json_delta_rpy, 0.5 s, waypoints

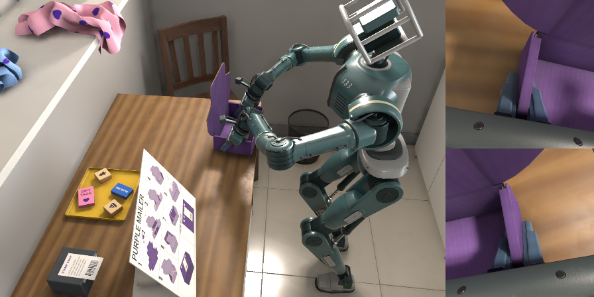R 518 -167 855, 52 -7 -85, -14 -99 -1, 9. L 548 62 857, 52 -8 -85, -14 -99 0, 9. Base. Camera 374 1310 2009, 11 -73 -68, -99 -12 -2

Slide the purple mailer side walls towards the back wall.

{"right": {"position": {"x": 63.0, "y": -35.3, "z": -0.9}, "rotation": {"roll": -0.3, "pitch": 0.0, "yaw": -7.8}, "grip": 0.06}, "left": {"position": {"x": 89.0, "y": -38.8, "z": 0.3}, "rotation": {"roll": -0.3, "pitch": -0.6, "yaw": -7.4}, "grip": 0.06}, "base": {"forward": -0.1, "left": 0.0, "turn_left": 0.0}}
